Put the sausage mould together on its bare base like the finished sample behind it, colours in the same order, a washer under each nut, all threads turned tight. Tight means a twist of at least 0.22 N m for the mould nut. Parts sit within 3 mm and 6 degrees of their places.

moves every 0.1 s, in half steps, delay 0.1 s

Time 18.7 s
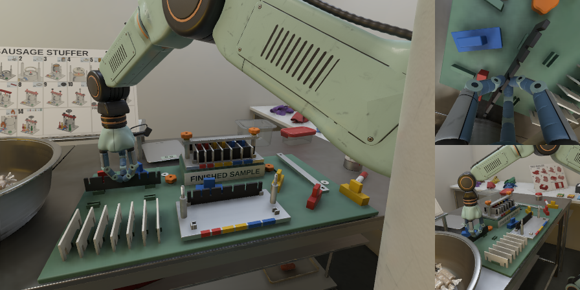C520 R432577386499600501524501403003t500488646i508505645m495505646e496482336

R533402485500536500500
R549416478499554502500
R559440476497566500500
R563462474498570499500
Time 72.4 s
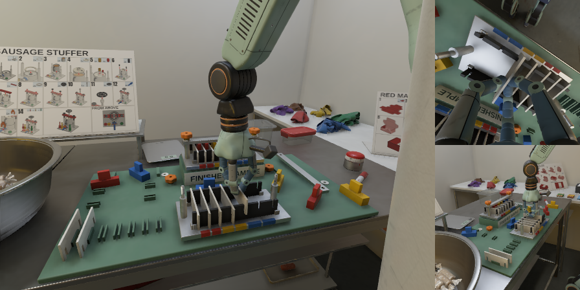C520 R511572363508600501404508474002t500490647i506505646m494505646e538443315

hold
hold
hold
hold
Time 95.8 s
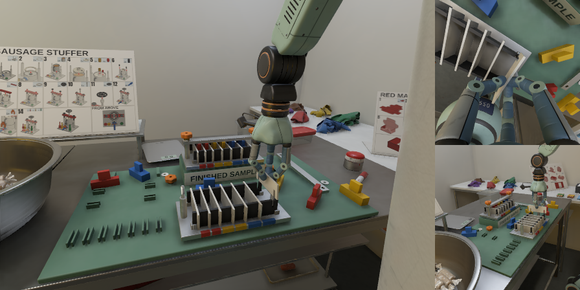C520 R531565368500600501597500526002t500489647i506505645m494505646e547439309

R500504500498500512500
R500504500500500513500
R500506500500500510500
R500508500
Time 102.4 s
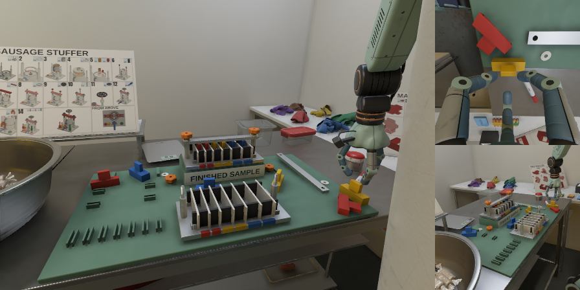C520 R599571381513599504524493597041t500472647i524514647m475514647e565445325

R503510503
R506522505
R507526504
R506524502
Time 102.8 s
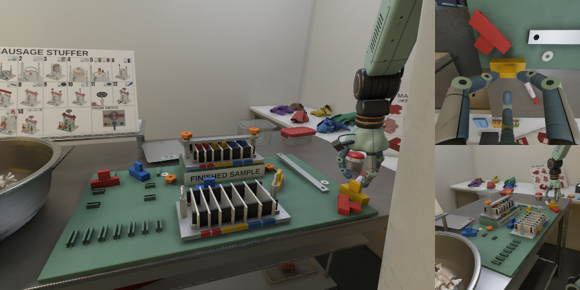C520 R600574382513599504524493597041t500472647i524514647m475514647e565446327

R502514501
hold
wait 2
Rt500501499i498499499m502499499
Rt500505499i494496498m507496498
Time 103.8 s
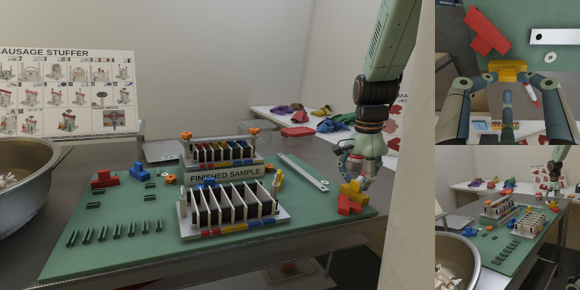C520 R600577382513599504524493597035t500474646i522513646m479512646e566448329

Rm504498499
Rt500506498m503498499
Rt500505498i495494497
hold
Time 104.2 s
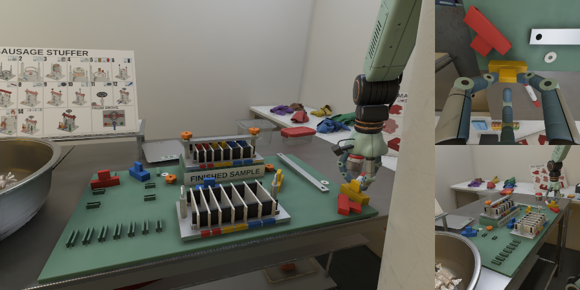C520 R600577382513599504524493597029t500475646i520514646m484509644e566448329

R500486500
R500458500
R494430498i496493498
R485408496
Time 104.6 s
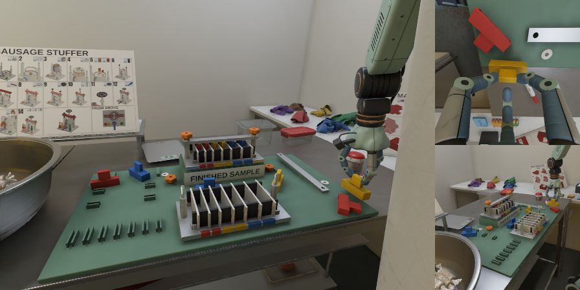C520 R600571382513599504524493597029t500475646i520514646m485509644e565446326

R469406493
R449416489
R427442484
R408470479
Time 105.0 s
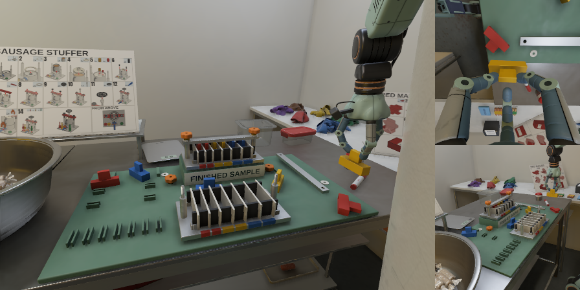C520 R591551380513599504524492597029t500475646i520514646m485509644e559439312

R400492477500500500500
R398500479500502500500
R397502478
R397502478
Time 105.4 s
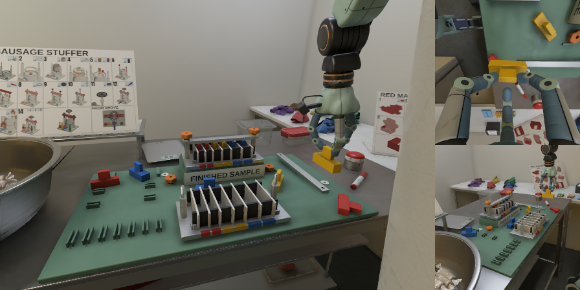C520 R569549375514599504525492596029t500475646i520514646m485509644e553437302

R395502476
R395502476i496492498
R396500479
R396500479
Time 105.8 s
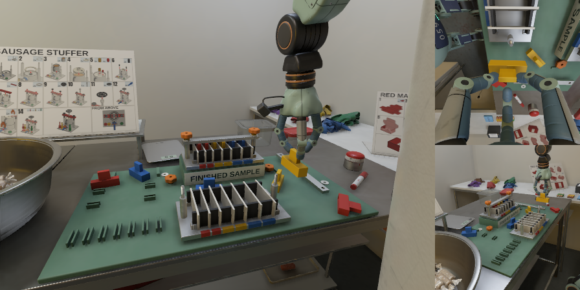C520 R546549370514599504525492596029t500475646i521513646m485509644e551436298

R396502479
R396504479500502503500
R403518480
R411538482
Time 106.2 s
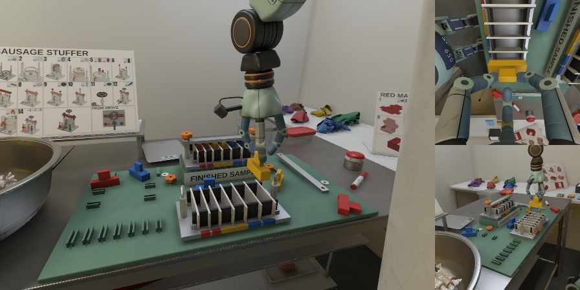C520 R523550365514599505526492596029t500475646i521513647m485509644e549436299

R435552488
R467556493
R490542497
R497520500
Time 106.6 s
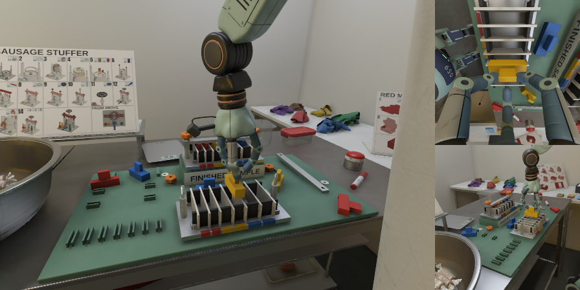C520 R512560363514599504526492596029t500475646i521513647m485509644e542439307

hold
hold
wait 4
R498502499
R497504497
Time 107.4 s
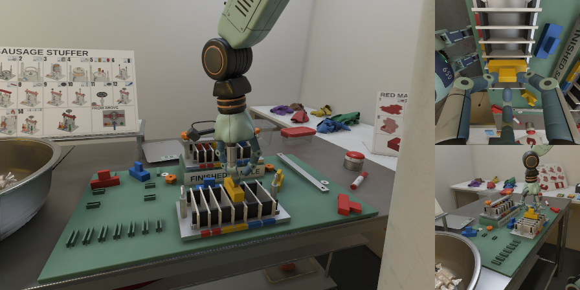C520 R511562363513599504526492596029t500475646i521513647m485509644e541440309

R497506497501500498500
R498508499
R498510499
R500510500
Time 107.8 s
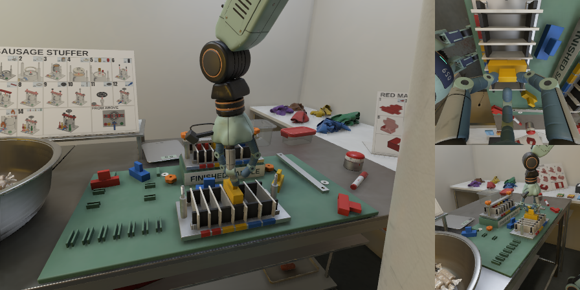C520 R511563363514599505526492596029t500475646i521513647m485509644e540440309

R500510500
R500510500
R500510500
R500510500
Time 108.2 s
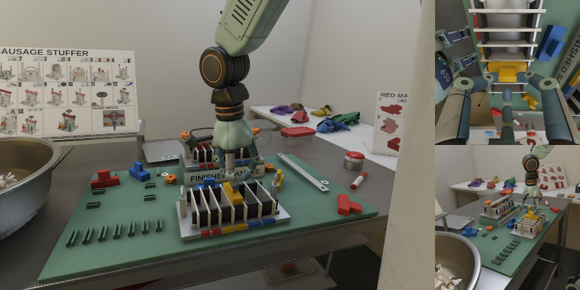C520 R511565363514599505526492596029t500475646i521513647m485509644e539441311

R500510500
R500510500
R500510500
R500510500
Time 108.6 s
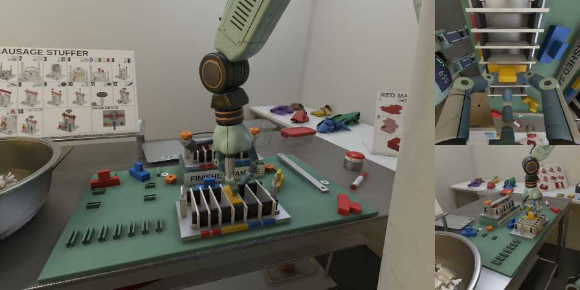C520 R511568362514599505526492596029t500475646i521513647m485509644e538441312

R500510500
R500510500
R500510500
R500510500
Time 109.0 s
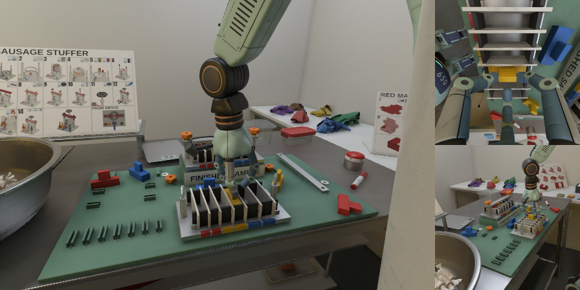C520 R511570362514599505526492596029t500475646i521513647m485509644e537442314

R500510500
R500510500
R500508500
hold
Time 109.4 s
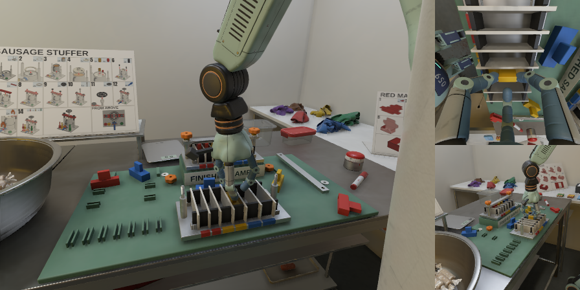C520 R511572363514599505526492596029t500475646i521513647m485509644e536443315

hold
Rt500504499i496495498
Rt500501499i499498499
Rt500499500i501500500m499501500
Rt500497500i503501500m497502500
Rt500496500i503502500m496502500
Rt500497500
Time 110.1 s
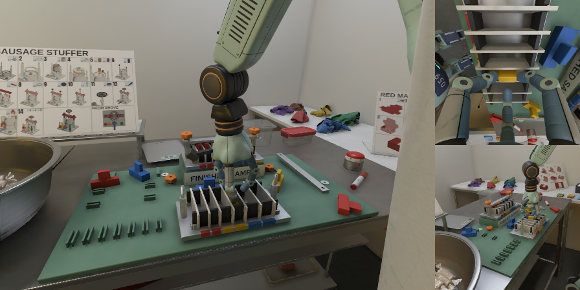C520 R511573363514599505526492596032t500473646i523514647m484509644e536443315

Rt500499500m495503501
Ri501500500m495503502
R500496500m495503502
R503474500
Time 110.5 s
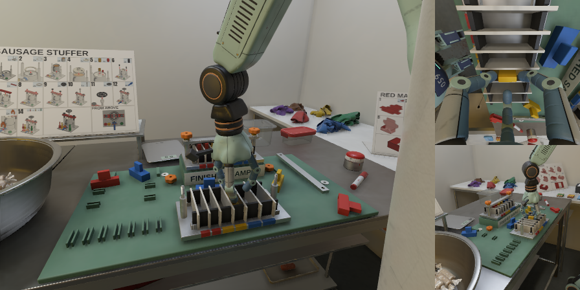C520 R511573363514599505526492596040t500470646i525515647m479512645e536443315

R510450500500498503500m498502501
R541444500504496511500
R572450500506492521500m499501500
R594466499508490525500
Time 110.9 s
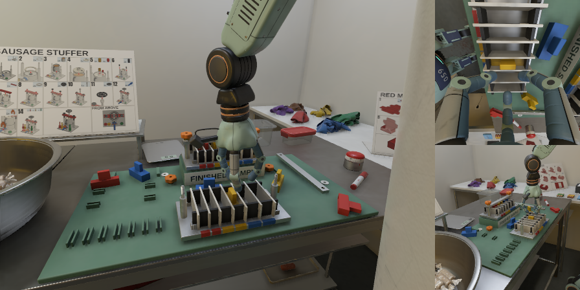C520 R515564363510599506525491596042t500470646i525515647m476514646e543439308

R599484499510488526500m499500500
R598494500511488527500
R595498500513488526500
R595502500512488523500
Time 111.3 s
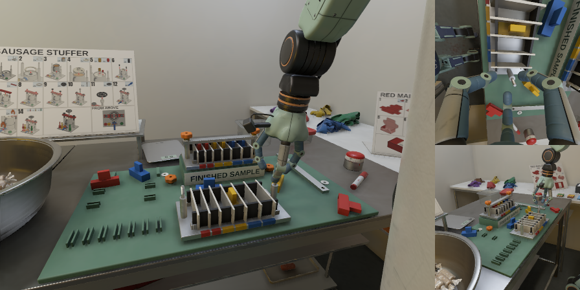C520 R536559363488598514519489597043t500470646i525515647m475515646e552435293

R597502502512488523500
R598502503515488525500
R601502506517488527500
R604504505517488527500
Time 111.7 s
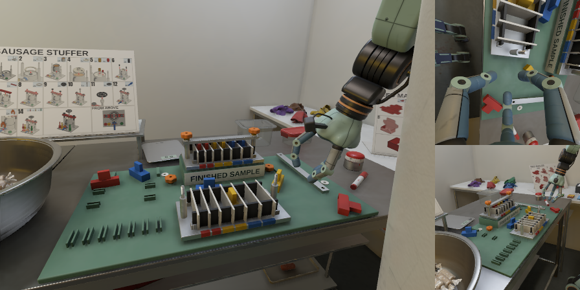C520 R557559364468592522514482597043t500470646i525515647m475514646e553436297

R606506504518488525500
R601520503517490524500
R596536503515490523500
R580556503513492519500
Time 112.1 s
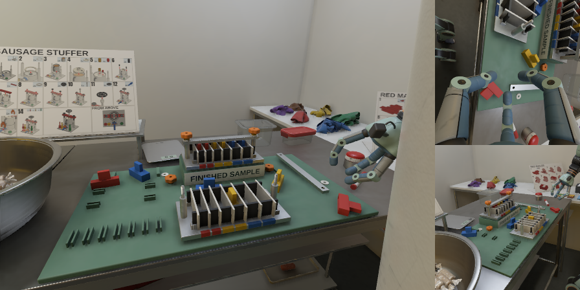C520 R579561364448580530511471595043t500470646i525515647m475514646e571441313

R560572503511496514500
R536572501506498508500
R516560500503498503500
R503536500
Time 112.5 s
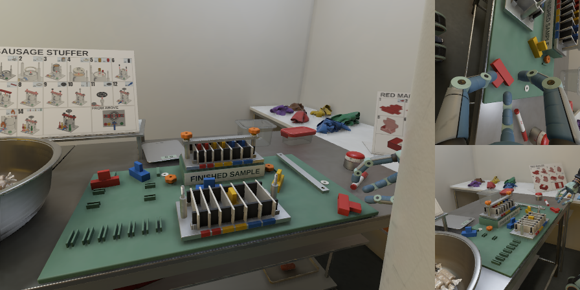C520 R593575365437570533510465593043t500470646i525515647m475514646e594454325

R500514500
hold
hold
hold
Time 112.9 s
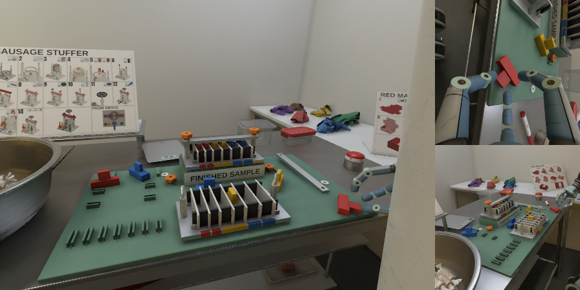C520 R594580365437570534510464593043t500470646i525515647m475514646e597457327

hold
R499504502
R497508503
R498510506
R498510506
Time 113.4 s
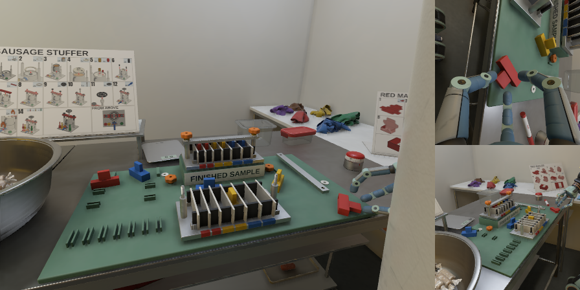C520 R593580365437570533510464593043t500470646i525515647m475514646e597457328

R497510503
R495510503
R493510502
R492508504
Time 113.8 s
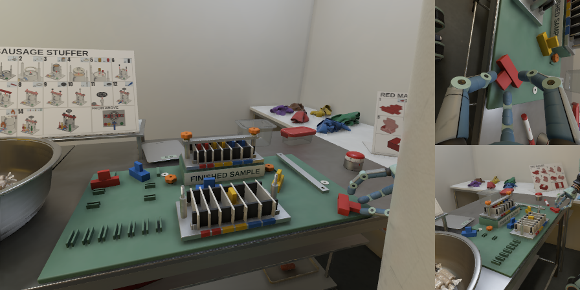C520 R593583366437570534510464593043t500470646i525515647m475514646e598459330

R493506505
R495506503
R496504502
hold
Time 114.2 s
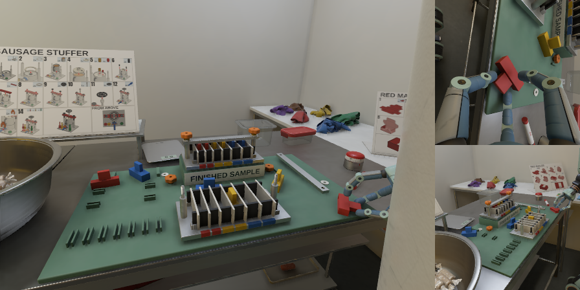C520 R591584367437570534510464593043t500470646i525515647m475514646e598460331

hold
hold
Rt500505500i496497500m504498500
hold
Rt500505500i496497500m504498500
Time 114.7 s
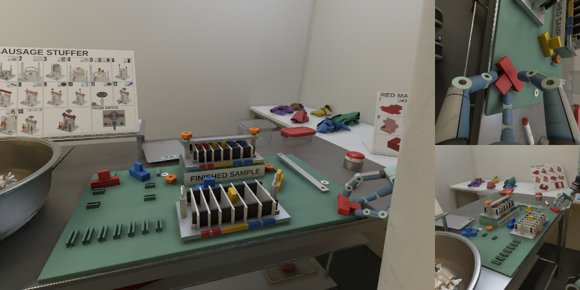C520 R591584367437570534510464593039t500473646i524514647m476514646e598460331

Rt500501499i498499499m501499499
Rt500504499i495498498m505496498
Rt500507497i492496496m509493496
Rt500508497i491495496m510493496
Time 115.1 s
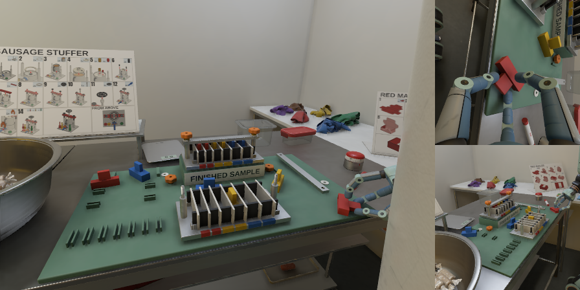C520 R591584367437570534510464593033t500475646i519511645m478514646e598460331

Rt500509497i493496497m511492495
Rm509491496
hold
R497488500498500496500m507489496
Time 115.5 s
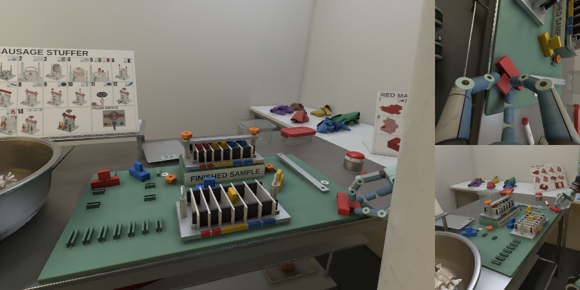C520 R591584367437570534510464593025t500477646i511507642m480515646e598460331

R493464502498498490500
R479454506492498472500
R457466511484496450500
R447480514478494438500
